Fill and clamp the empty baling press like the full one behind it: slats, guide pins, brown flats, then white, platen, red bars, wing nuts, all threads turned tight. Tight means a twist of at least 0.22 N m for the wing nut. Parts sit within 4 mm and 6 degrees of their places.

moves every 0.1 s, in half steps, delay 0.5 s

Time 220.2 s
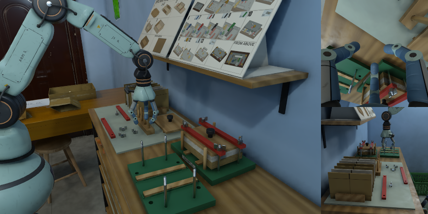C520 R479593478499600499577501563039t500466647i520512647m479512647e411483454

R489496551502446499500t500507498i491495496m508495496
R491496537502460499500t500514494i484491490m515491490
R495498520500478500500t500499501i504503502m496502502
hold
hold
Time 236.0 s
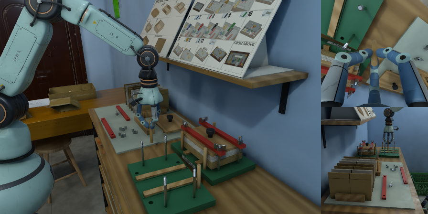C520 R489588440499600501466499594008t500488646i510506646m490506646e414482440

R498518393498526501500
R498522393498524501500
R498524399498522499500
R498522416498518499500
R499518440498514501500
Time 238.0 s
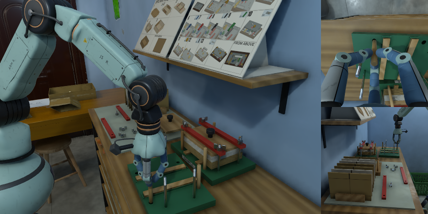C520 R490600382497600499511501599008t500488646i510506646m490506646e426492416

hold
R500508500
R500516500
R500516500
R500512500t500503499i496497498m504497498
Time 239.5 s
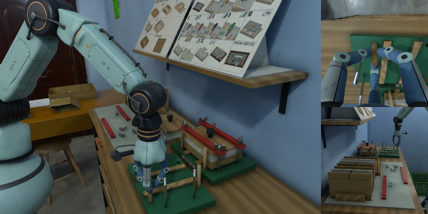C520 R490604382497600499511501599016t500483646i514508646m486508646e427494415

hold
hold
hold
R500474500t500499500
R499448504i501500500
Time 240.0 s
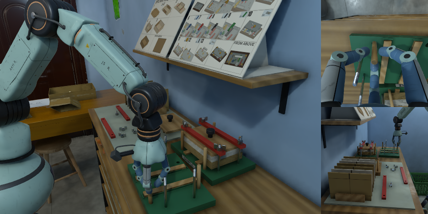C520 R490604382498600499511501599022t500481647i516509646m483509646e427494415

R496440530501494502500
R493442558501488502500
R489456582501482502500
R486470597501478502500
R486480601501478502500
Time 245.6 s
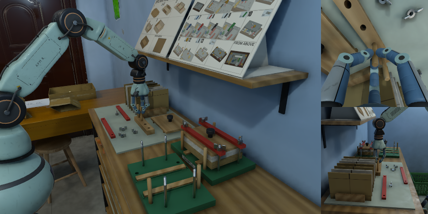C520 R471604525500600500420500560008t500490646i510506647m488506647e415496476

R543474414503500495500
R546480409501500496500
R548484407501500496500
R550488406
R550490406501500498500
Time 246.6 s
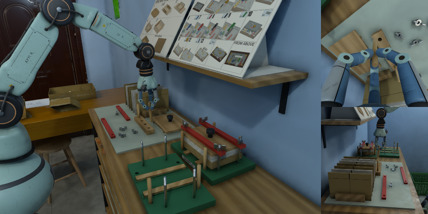C520 R487588493505600503420502560008t500490646i510506647m488506647e414486458

R545506403
R543512404498500501500
R541518404497500503500
R535526406495500505500
R530532409496500507500
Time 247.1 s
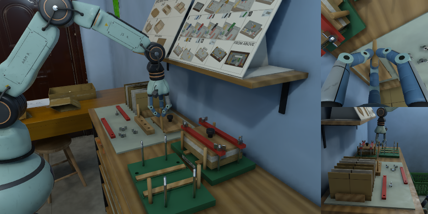C520 R501587464507600504420504560008t500490646i510506647m489506647e419488449

R520530428496500507500
R511524449497500505500
R505514474499500502500
hold
R500500500
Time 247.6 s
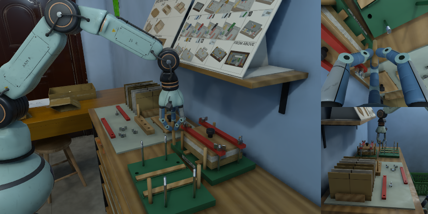C520 R511593438503600502420502559008t500489647i510505647m489506647e430495439

hold
R500502500498500501500
R500508500
R499514502496500499500
R499514502
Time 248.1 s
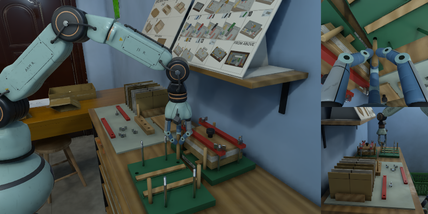C520 R513596431500600500420500559008t500489647i510505647m489506647e433498436

R498510501
R500510500
R500508500
R500508500
R500506500
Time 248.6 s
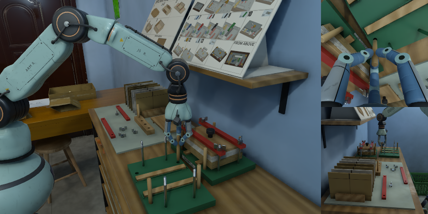C520 R513598431500600498420502559008t500489647i510505647m489506647e434499437

hold
hold
R500508500
R500516500
R500516500
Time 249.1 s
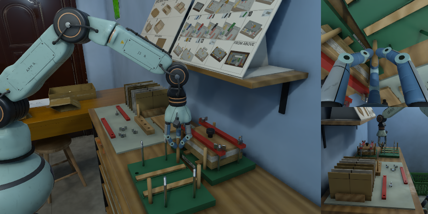C520 R512601431501600498420502559008t500489647i510505647m489506647e435500437

R500510500t500504498i495497497m506497497
R500506500t500501499i498499499m502499499
Rt500499500i501500500m499501500
Rt500497500i503501500m497502500
Rt500495500i504502500m496502500
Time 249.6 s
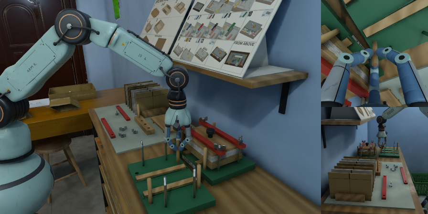C520 R513604431501600498420502559008t500489647i510505647m489506647e435501437

Rt500492500i506504500m494504500
Rt500494500i504503500m497502500
Rt500497500
hold
hold
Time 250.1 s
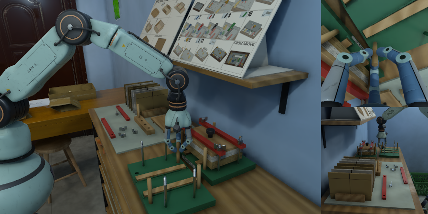C520 R513604431501600498420502559016t500485647i514507647m485508647e436501437

hold
hold
hold
R500480500
R500458500
R498436501
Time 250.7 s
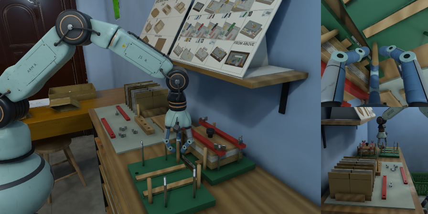C520 R513604431501600498420502559023t500480647i517509647m483510647e436501437

R498428499502500499500
R500436500
R502456499
R504478499499502502500
R502494499
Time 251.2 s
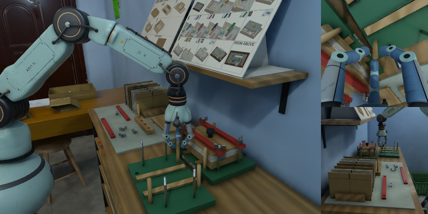C520 R512594431501600498419502559023t500480647i517509647m483510647e433498437

hold
hold
hold
R500500500 B501503500
B503509500
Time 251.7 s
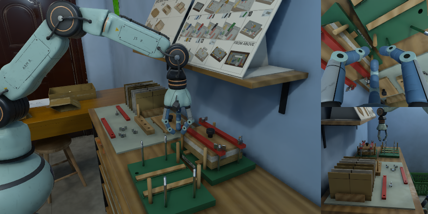C520 R513586431500600498420501560023t500480647i517509647m483510647e430495437

B505515499
B507520499
B509525499
B510529499
B511533499
B512535499
B513535499
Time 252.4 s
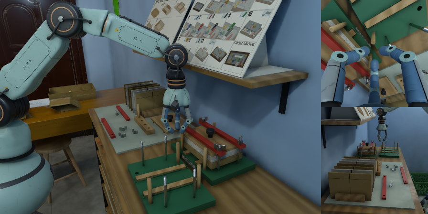C520 R510586435500600498420501560023t500480647i517509647m483510647e428495442

B512535498
B511533498
B511530499
B510527499
B508523499
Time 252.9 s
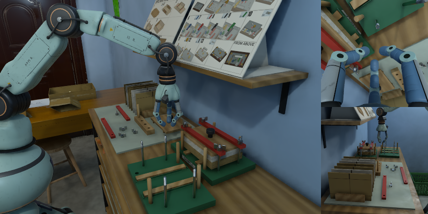C520 R502586453500600498420501560023t500480647i517509647m483510647e420495459

B506518499
B504512500
B502506500
hold
hold
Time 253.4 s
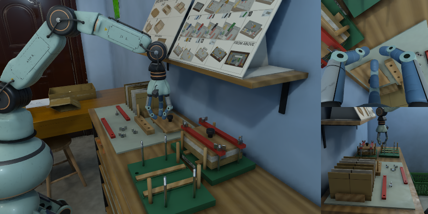C520 R495586466500600498421501561023t500480647i517509647m483510647e413495474

hold
hold
R499500504
R492502523500492500500
R481504544500484500500
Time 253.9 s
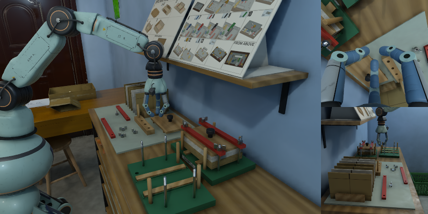C520 R493586470500600498421501561023t500480647i517509647m483510647e411495477

R470504568500476500500
R464504584500472500500
R462506591502470499500
R464506590502470499500
R464506590502470499500
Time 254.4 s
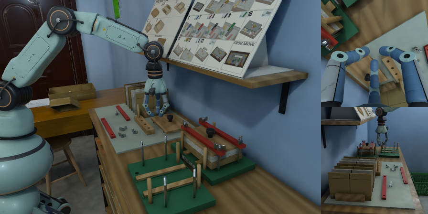C520 R492586474500600498418501558023t500480647i517509647m483510647e410494479

R462506591502468499500
R463506593502468501500
R464506590501470502500
R466508590501470502500
R467508587502472501500
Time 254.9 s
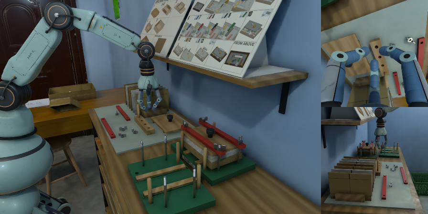C520 R483588497501600499406502534023t500480647i517509647m483510647e403489489

R473506571502476501500
R482504550501482502500
R492502525
hold
hold
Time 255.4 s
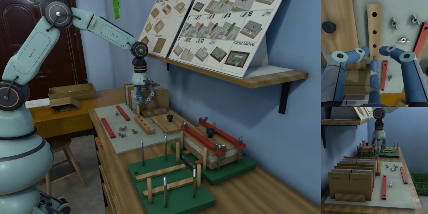C520 R473590522501600499400501505023t500480647i517509647m483510647e398489498

hold
R500500500
hold
R494506508
R484518519
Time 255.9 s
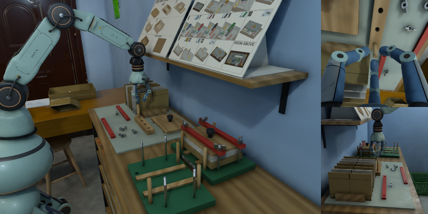C520 R470590531500600500400500494023t500480647i517509647m483510647e398489501

R481532524
R485544521500498500500
R491548513
R497544505
R498534501
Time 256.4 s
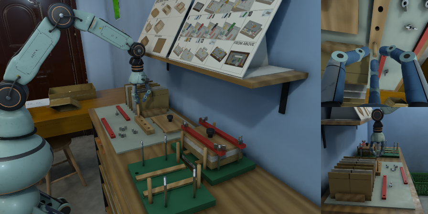C520 R468592533500600500400500495023t500480647i517509647m483510647e398490502

hold
R500502500
hold
Rt500506500i495497500m505497500
hold
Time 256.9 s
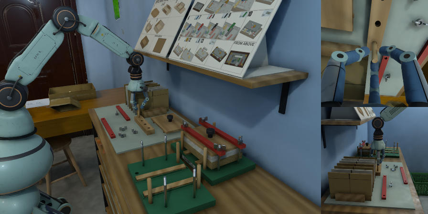C520 R466604536500600500400500494023t500480647i517509647m483510647e401493505

Rt500506500i494497500m505497500
Rt500506500i494497500m505497500
Rt500506500i494497500m505497500
Rt500501499i497499499m502499499
Rt500504497i494496496m506497496
R500502500t500506496i491495494m508495494
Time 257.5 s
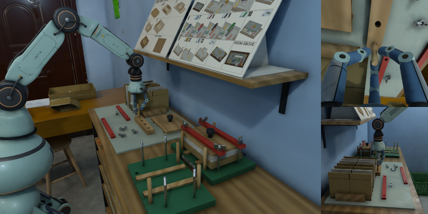C520 R466604536500600500400500494014t500486647i513507647m487508647e401493505

Ri492496495m508496495
Rm507496496
hold
hold
R500474500
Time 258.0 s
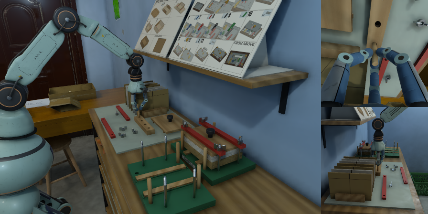C520 R466604536500600500400500494008t500489647i510505647m489506647e401493505

R501450496500502500500
R501446471500512500500
R500456444501524502500
R498468416499534502500
R498476399499540502500
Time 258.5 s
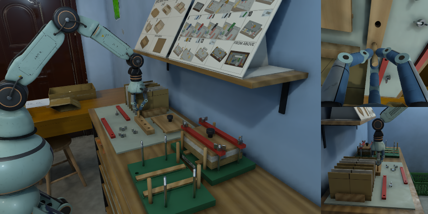C520 R466600536500600500400500494008t500489646i510506647m489506646e400493504

R498482393499544502500
R499486388499546502500
R500490390499544502500
R499492388498544501500
R500494390498544501500
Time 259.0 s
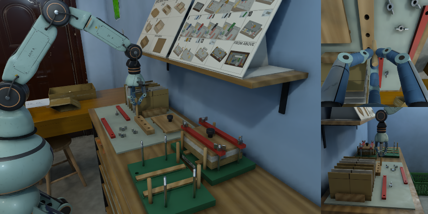C520 R465590516498600500402498522008t500489646i510506647m489506646e395485496

R500496390498546501500
R502496392498546501500
R502496390498544501500
R502498390498544501500
R504500389496546501500
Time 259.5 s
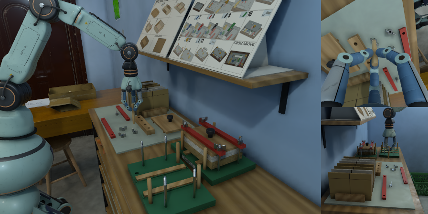C520 R465588486498600501421497561008t500489646i510506647m489506646e392481485

R506502389496546499500
R508504390498546499500
R512510391498546499500
R519516393498546499500
R527524400498544499500
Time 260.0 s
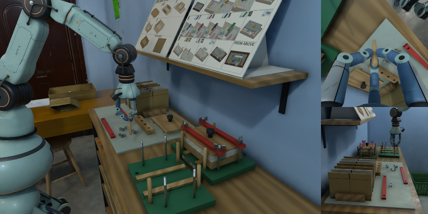C520 R465587458498600502450497587008t500489646i510506647m489506646e394481474

R535530406498542499500
R536532424498536499500
R528528451498524499500
R517516477498512499500
hold
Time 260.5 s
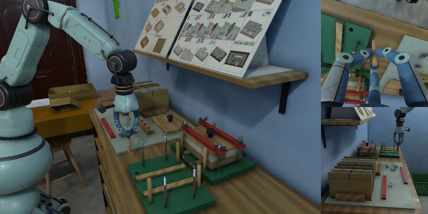C520 R469591429499600501492499600008t500489646i510506647m489506646e401487461

hold
hold
R500508500501500502500
R502514499501500504500
R502514499
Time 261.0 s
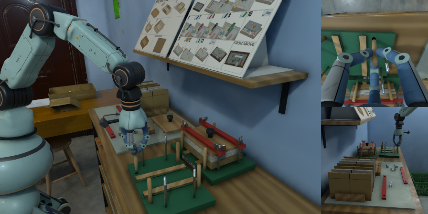C520 R476596416500600500512500599008t500489646i510506647m489506646e408495453

R500510500
R498508501
R501508502
R501508502
R500506500
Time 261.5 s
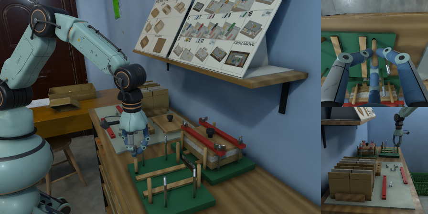C520 R476599416498600501512500599008t500489646i510506647m489506646e409496453

hold
hold
hold
R500508500
R500516500
